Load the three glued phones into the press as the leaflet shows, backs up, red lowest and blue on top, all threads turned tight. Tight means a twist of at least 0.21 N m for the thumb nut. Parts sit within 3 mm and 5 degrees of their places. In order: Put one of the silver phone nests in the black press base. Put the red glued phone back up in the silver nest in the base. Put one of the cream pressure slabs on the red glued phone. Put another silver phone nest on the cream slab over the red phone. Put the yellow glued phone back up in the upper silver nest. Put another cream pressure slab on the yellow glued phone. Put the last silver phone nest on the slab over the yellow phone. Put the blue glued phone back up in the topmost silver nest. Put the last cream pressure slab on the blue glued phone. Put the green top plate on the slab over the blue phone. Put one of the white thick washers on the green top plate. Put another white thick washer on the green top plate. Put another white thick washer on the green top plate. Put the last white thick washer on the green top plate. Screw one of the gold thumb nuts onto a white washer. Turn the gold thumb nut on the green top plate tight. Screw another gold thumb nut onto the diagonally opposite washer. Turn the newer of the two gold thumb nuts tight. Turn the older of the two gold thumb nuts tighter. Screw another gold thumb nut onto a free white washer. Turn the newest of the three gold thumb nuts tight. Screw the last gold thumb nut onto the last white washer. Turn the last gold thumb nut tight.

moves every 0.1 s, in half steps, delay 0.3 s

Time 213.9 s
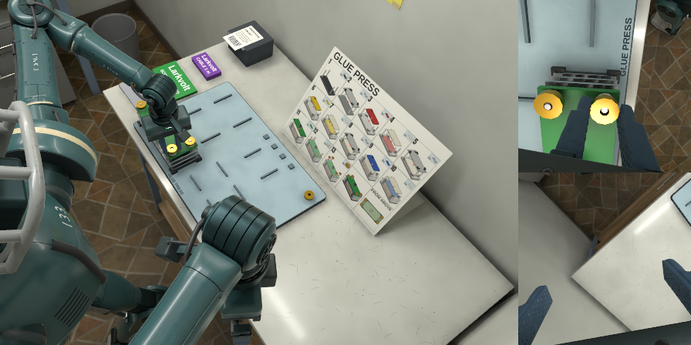C557 R499656298501600501493499600110e457616237 L451738422500600499405500470027e386654446

L500500500500618500500
L500500500500618500500
L500500500500618500500
L500500500499618498500
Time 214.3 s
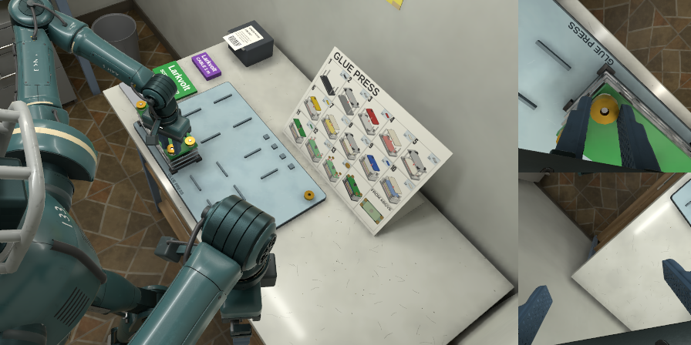C557 R499656298501600501493499600110e457616237 L451738422500600500416500554027e386655446

L500500500499610498500
L500500500500568500500
L500500500500522500500
L500500500500504500500
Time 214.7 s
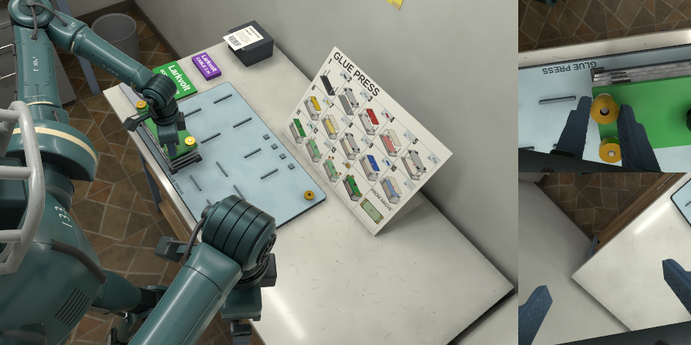C557 R499656298501600501493499600110e457616237 L451738422500600499489501599027e386655446

hold
L500500500500500500510
L500500500500500500508
hold
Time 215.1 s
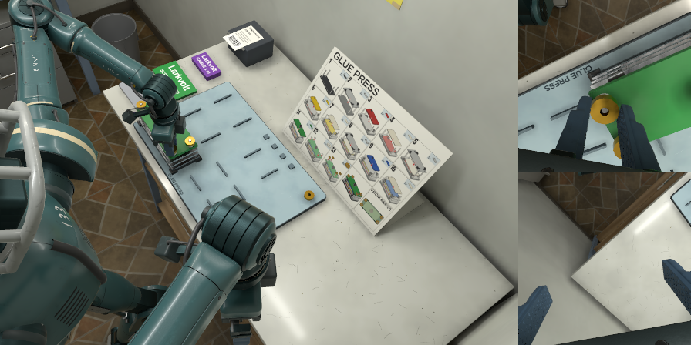C557 R499656298501600501493499600110e457616237 L451738422500600500509500600027e386655446

hold
L500502500500492500500
L500506500500452500500e497506502
L500508500500410500500
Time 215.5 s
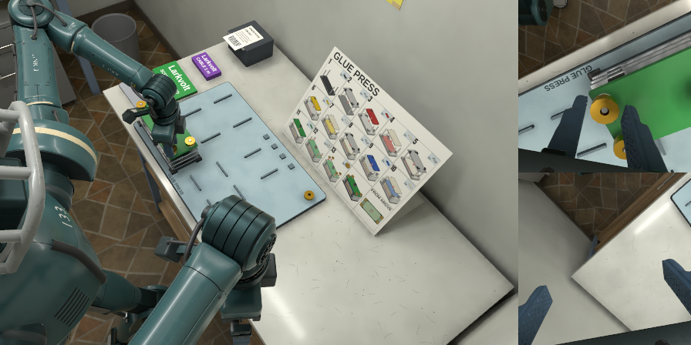C557 R499656298501600501493499600110e457616237 L451738422500600500509500600035e386655446

L500504500500390500500
L500502500500384500500
L500500500500386500500
L500500500500386500500
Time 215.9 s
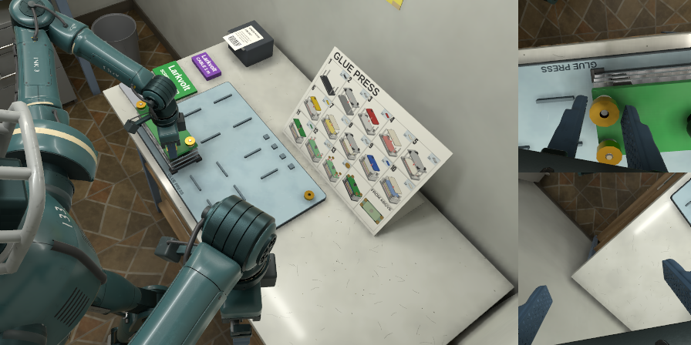C557 R499656298501600501493499600110e457616237 L451739422500600500464500593035e386656446

L500500500500386500500
L500500500500386500500e498504501
L500500500500386500500
L500500500500384500500
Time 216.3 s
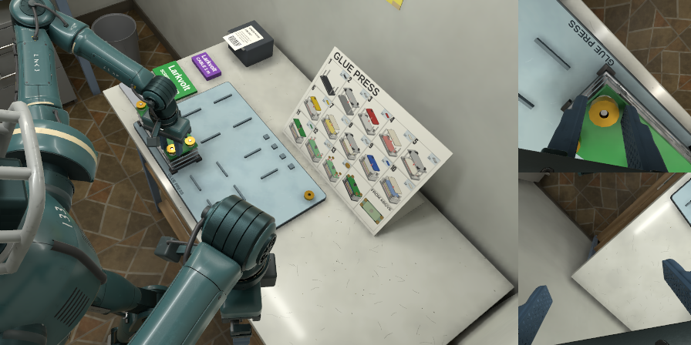C557 R499656298501600501493499600110e457616237 L451739422500600500405500532035e386655446

L500500500500384500500
L500500500500386500500
L500500500500386500500
L500500500500384500500
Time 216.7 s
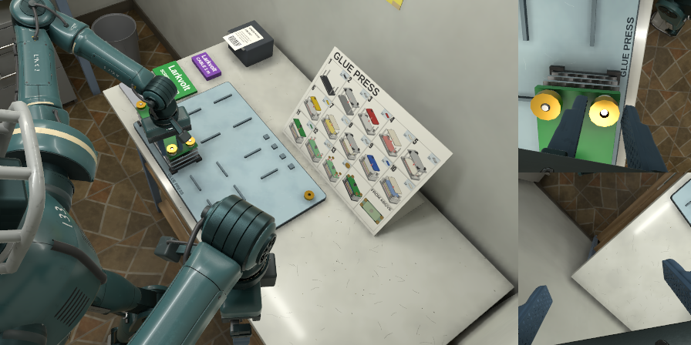C557 R499656298501600501493499600110e457616237 L451739422499600500415499448035e386655446

L500500500500386500500e496500501
L500500500500386500500
L500500500500386500500
L500500500500386500500
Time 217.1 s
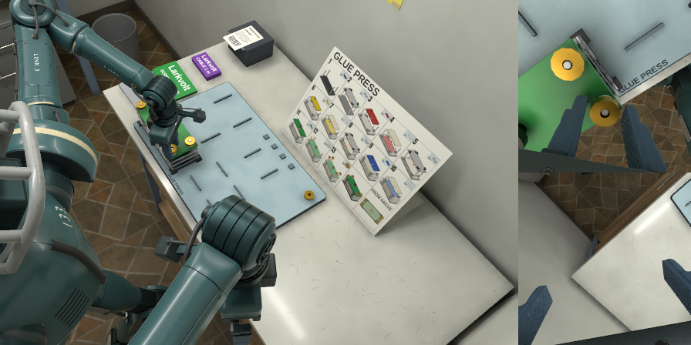C557 R499656298501600501493499600110e457616237 L451739422499600499485499401035e386654446

L500500500500386500500
L500500500500384500500e498504501
L500500500500384500500
L500500500500386500500
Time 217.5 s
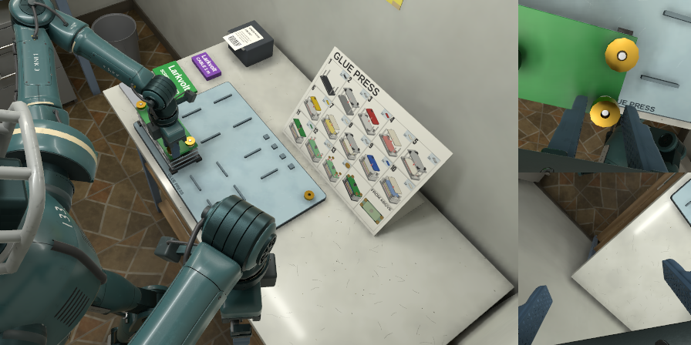C557 R499656298501600501493499600110e457616237 L451739422500600499566499425035e386654446

L500500500501386502500
L500500500498384501500
L500500500498384501500
L500500500500392500500
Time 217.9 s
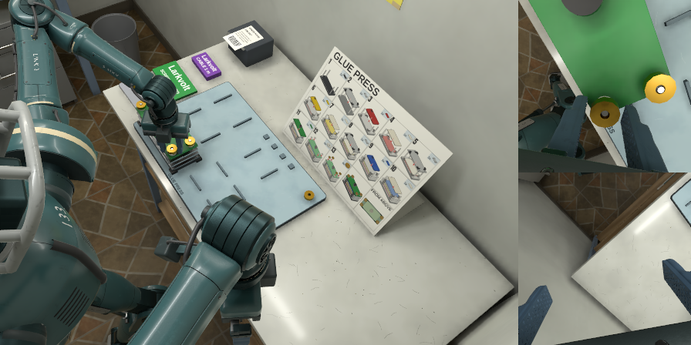C557 R499656298501600501493499600110e457616237 L451739422500600500600500502035e386654446

L500500500500436500500
L500500500500478500493
hold
L500500500500500500493
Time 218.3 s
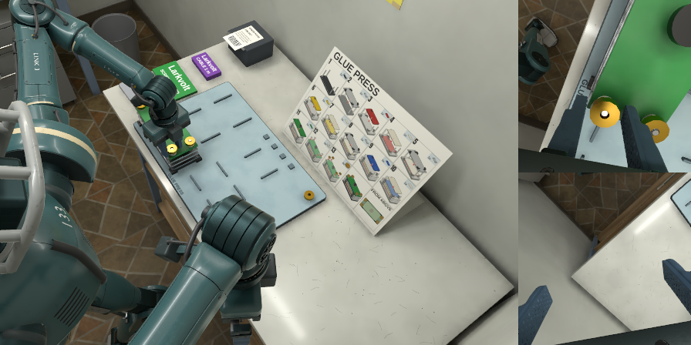C557 R499656298501600501493499600110e457616237 L451739422500600499568500573035e387653446

L500500500500500500493
hold
L500500500500502500493
L500500500500510500500
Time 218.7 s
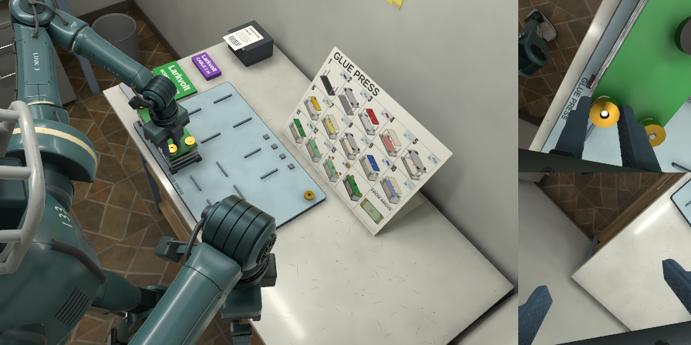C557 R499656298501600501493499600110e457616237 L451739422500600499565501576027e387653446

L500500500500548500500
L500500500500592500500e498508501
L500500500500614500500
L500500500500616500500
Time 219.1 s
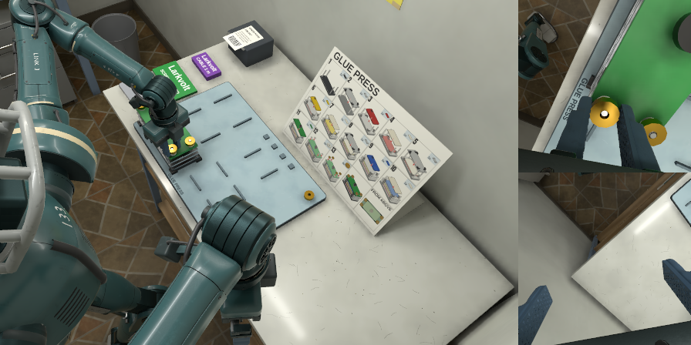C557 R499656298501600501493499600110e457616237 L451739422500600499570501571026e387653446

L500500500500616500500
L500500500500618500500
L500500500500616500500
L500500500499616498500
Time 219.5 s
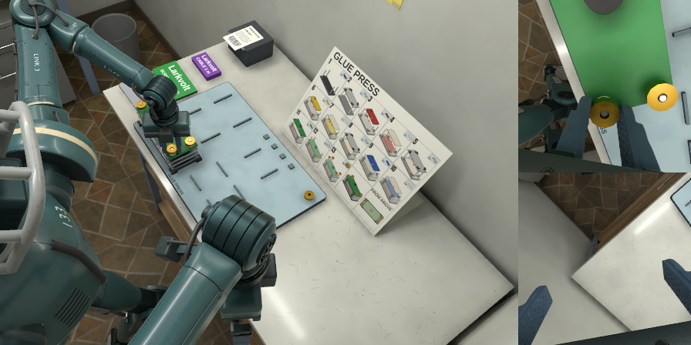C557 R499656298501600501493499600110e457616237 L451739422500600499600500495026e386654446

L500500500499618498500
L500500500500616500500
L498500501500616500500e494506502
L498500501499618498500
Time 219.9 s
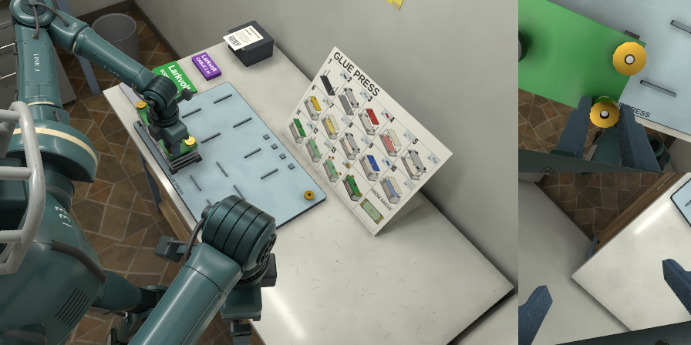C557 R499656298501600501493499600110e457616237 L451739422500600499559500419026e387654446

L498500501500616500500
L498500501500618500500
L498500501500616500500
L498500501500618500500
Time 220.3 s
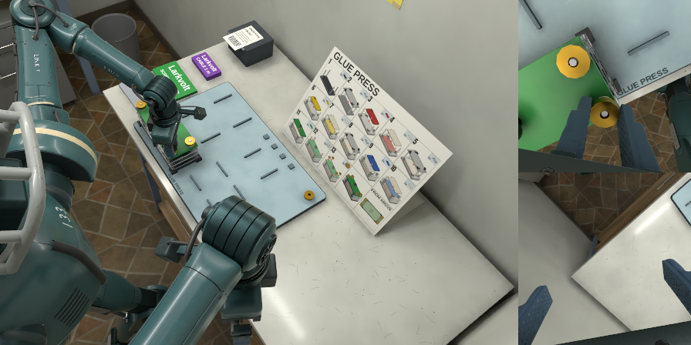C557 R499656298501600501493499600110e457616237 L451739422500600499475499403026e386655446

L498500501500616500500
L498500501500618500500
L499500503500616500500
L499500503500618500500
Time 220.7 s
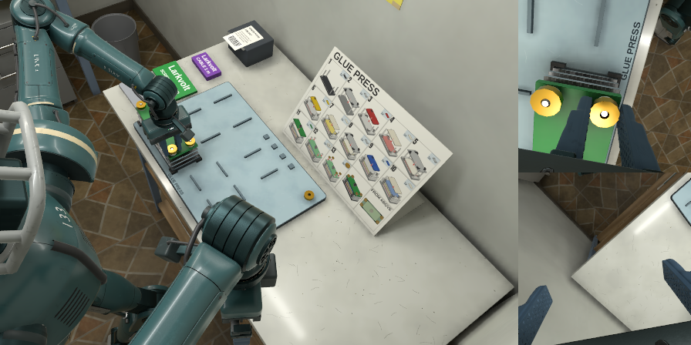C557 R499656298501600501493499600110e457616237 L451739421500600499409499458026e386655446

L499500503501618497500
L499500503501616497500e494504499
L501500502500616500500
L501500502500616500500
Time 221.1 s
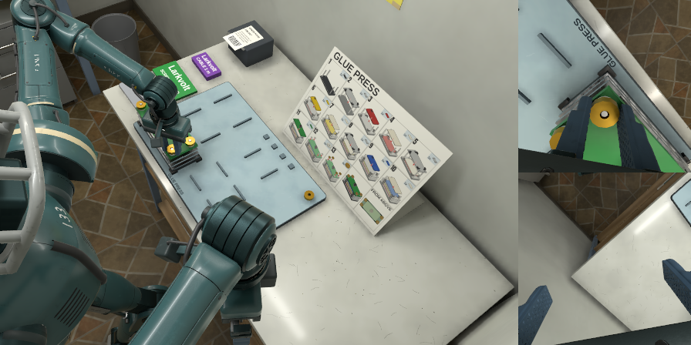C557 R499656298501600501493499600110e457616237 L451739421499600499410500544026e387655446

L501500502500616500500
L501500502500606500500
L500500500500566500500
L500500500500526500500
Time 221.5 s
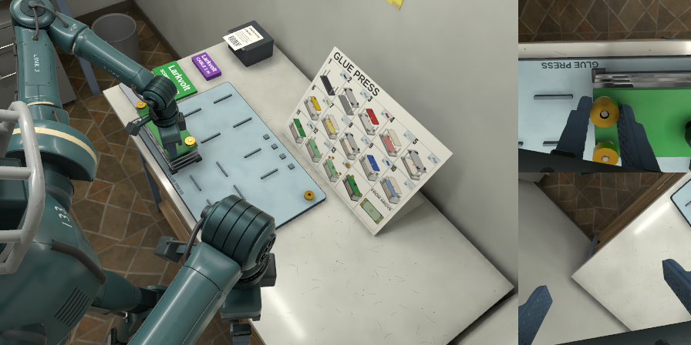C557 R499656298501600501493499600110e457616237 L451739422500600499478501597026e386656446

hold
hold
L500500500500498500510
L500500500500498500508
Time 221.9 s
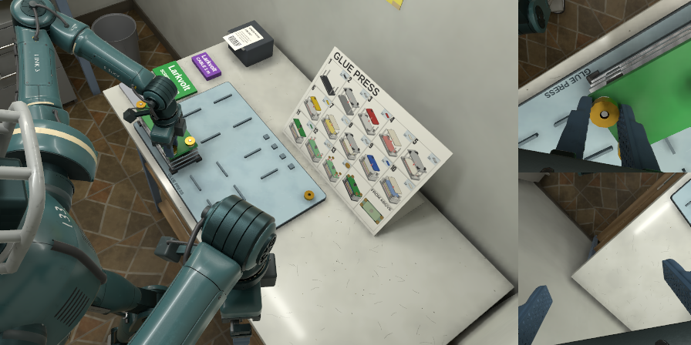C557 R499656298501600501493499600110e457616237 L451739422499600499519501598026e386655446

hold
hold
L500500500500492500500
L500500500500452500500
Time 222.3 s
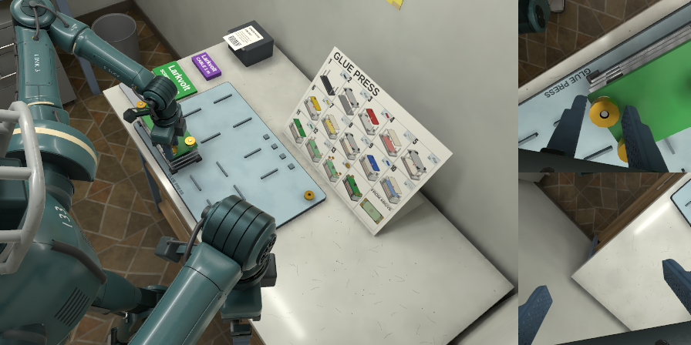C557 R499656298501600501493499600110e457616237 L451739422499600499518501598034e386655446

L500500500500408500500
L500500500500388500500
L500500500500384500500e500504500
L500500500500384500500
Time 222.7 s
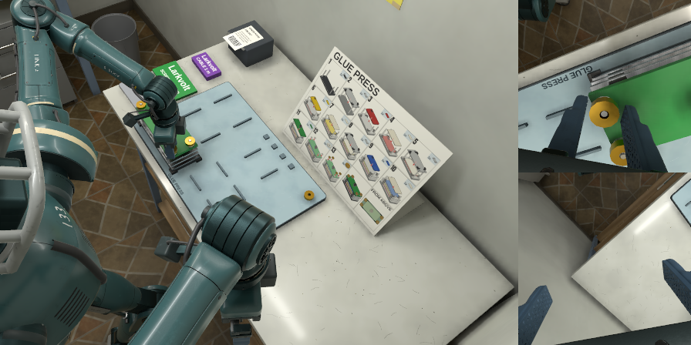C557 R499656298501600501493499600110e457616237 L451739422499600499493500600034e386655446

L500500500500382500500
L500500500500382500500
L500500500500382500500
L500500500500382500500
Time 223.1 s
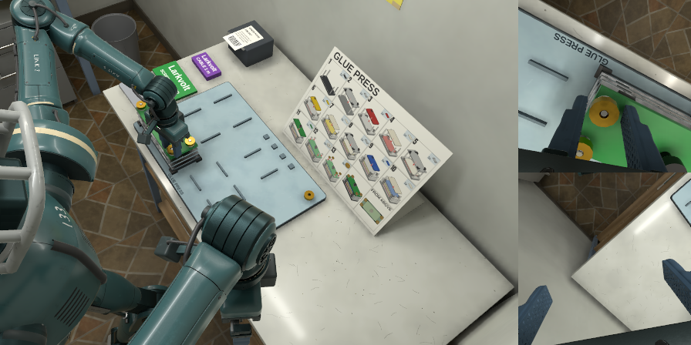C557 R499656298501600501493499600110e457616237 L451739422500600499413500549034e386655446

L500500500500384500500e500504500
L500500500500384500500
L500500500500384500500
L500500500500382500500
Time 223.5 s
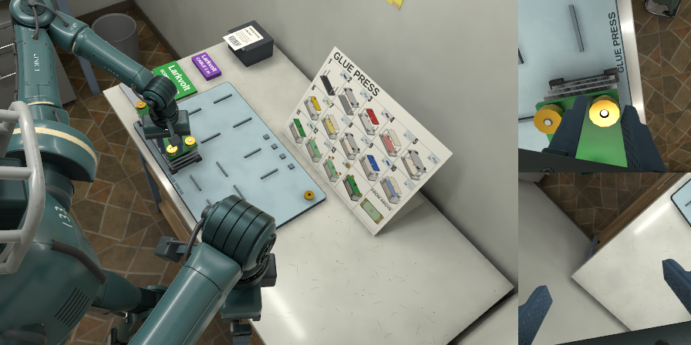C557 R499656298501600501493499600110e457616237 L451739422500600499404500473034e386654446

L502500499500384500500
L500500500500384500500
L500500500500384500500e498504501
L500500500500384500500
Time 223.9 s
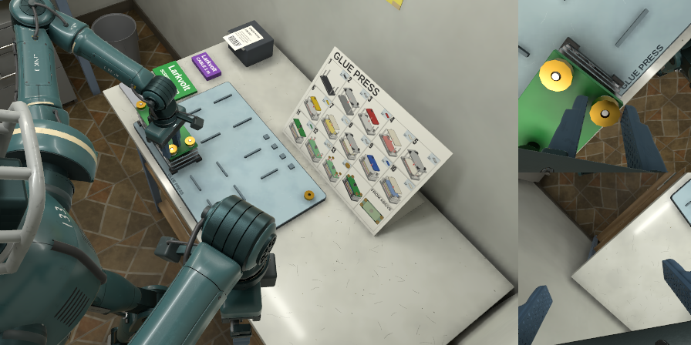C557 R499656298501600501493499600110e457616237 L451739422500600499460499408034e386654446

L500500500500382500500
L500500500500382500500
L500500500498382501500
L500500500498384501500
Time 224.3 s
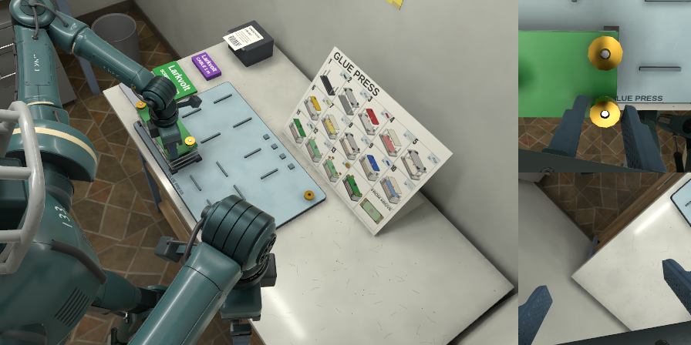C557 R499656298501600501493499600110e457616237 L451739422500600500555500416034e386654446

L500500500500384500500
L500500500500384500500e500506500
L500500500500384500500
L500500500500384500500
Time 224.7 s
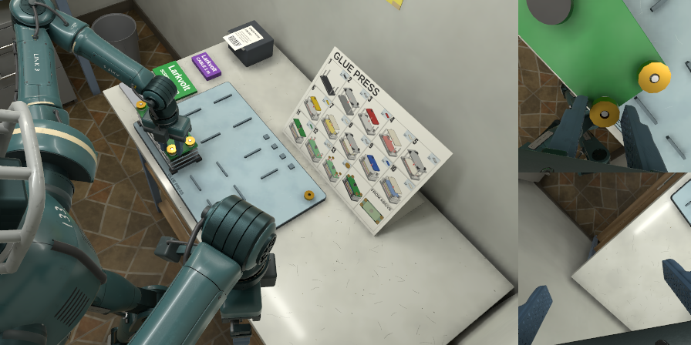C557 R499656298501600501493499600110e457616237 L451739422500600499598500479034e387654446

L500500500499390503500
L500500500498430501500
L500500500500476500493
hold
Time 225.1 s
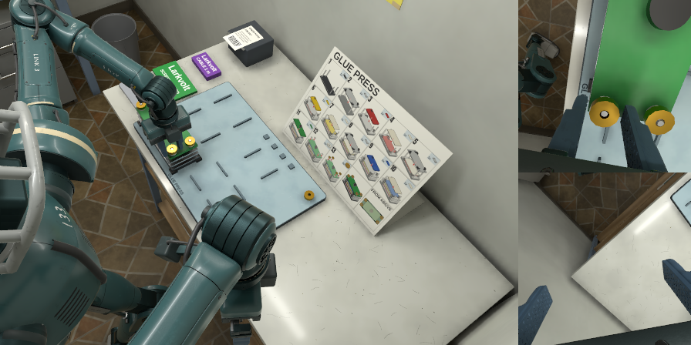C557 R499656298501600501493499600110e457616237 L451739422500600500579500562034e386654446

hold
L500500500500500500493
hold
hold
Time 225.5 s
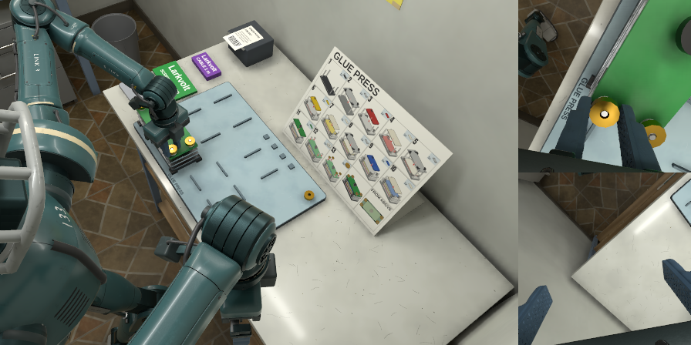C557 R499656298501600501493499600110e457616237 L451739422500600499564501576027e387654446

L500500500500510500500
L500500500500550500493
L500500500500592500504
L500500500500612500500
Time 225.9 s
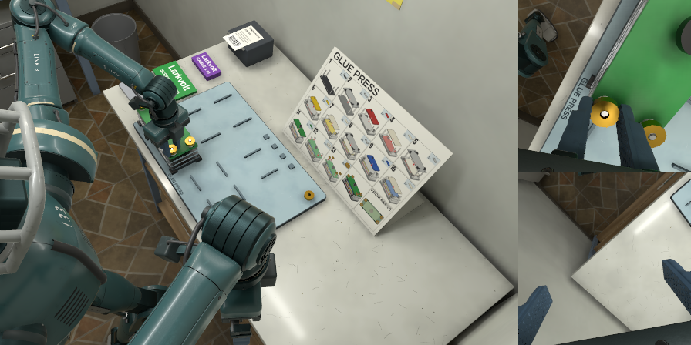C557 R499656298501600501493499600110e457616237 L451739422500600499565501576025e387654446

L500500500500616500500
L500500500500618500500
L500500500500618500500
L500500500500616500500e497508502
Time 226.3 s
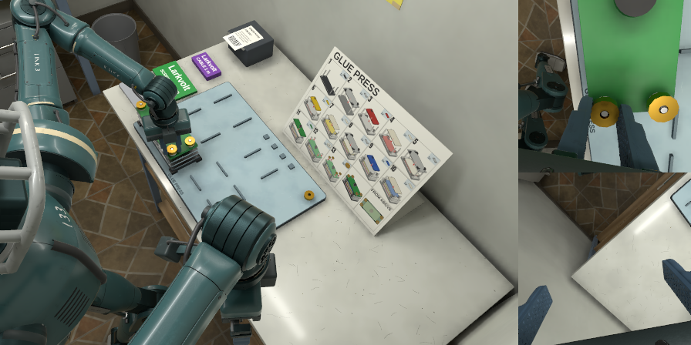C557 R499656298501600501493499600110e457616237 L451739422500600500598501518025e387654446

L500500500499616498500
L500500500499618498500
L500500500500618500500
L500500500500616500500
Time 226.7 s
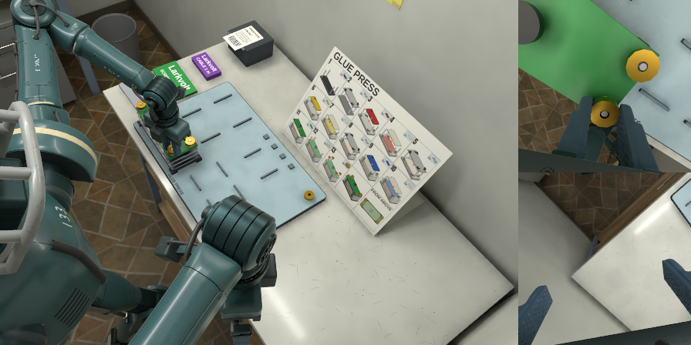C557 R499656298501600501493499600110e457616237 L451739422500600500576500435025e387655446

L500500500499618498500
L498500501499618498500
L498500501500618500500
L498500501500616500500
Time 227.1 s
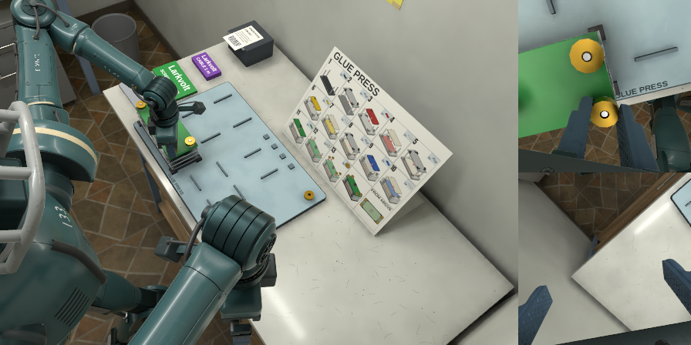C557 R499656298501600501493499600110e457616237 L451739422500600500498500400025e387655446

L500500500500618500500
L498500501500618500500e494508502
L498500501500616500500
L498500501500618500500
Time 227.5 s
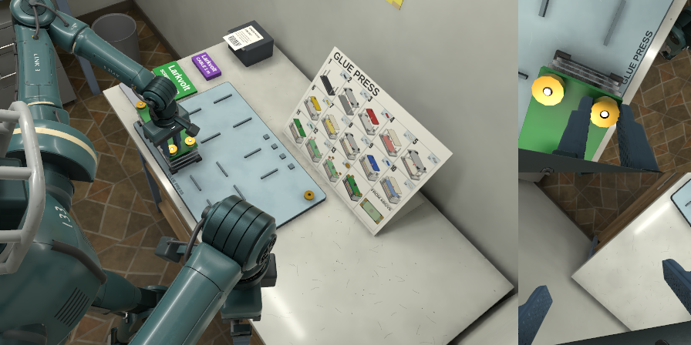C557 R499656298501600501493499600110e457616237 L451739422500600499421500439025e386654446

L500500500500618500500
L500500500500616500500
L500500500500618500500
L500500500500616500500
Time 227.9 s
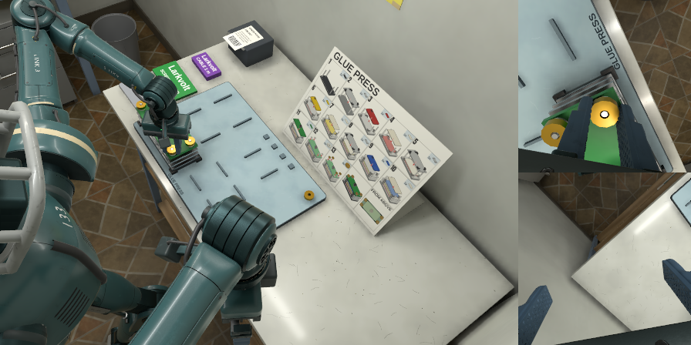C557 R499656298501600501493499600110e457616237 L451739422500600499403500523025e386655446

L500500500499618498500
L500500500499618498500
L500500500500608500500
L500500500500568500500
